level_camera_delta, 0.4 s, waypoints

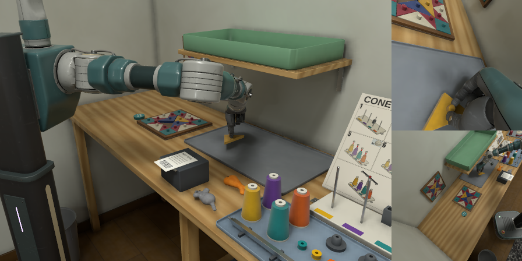R 117 495 1146, 1 100 0, -1 0 100, 2, tips 15 34 124, 16 58 125, 7 43 68, -10 41 60, -21 40 54. Base. Camera 558, -1 39 92, 100 3 0

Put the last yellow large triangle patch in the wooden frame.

R447492550502540501498t501506498i501494498m500501496r500501498l500501498 B500500500
